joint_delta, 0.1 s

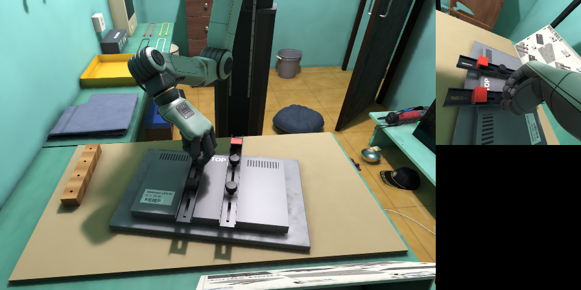R joints 18 18 98 39 -106 -69, 577 -31 106, 0 1 -100, 42 91 1, 20, tips 20 37 148, 31 76 149, 8 75 149, -14 49 78. Torso joints 684. Base. Camera 1128 142 595, -76 -16 -62, -20 98 -1

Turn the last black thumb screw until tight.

R495475539473538578483t502522493i499490497m499492497r500500496 B500500500
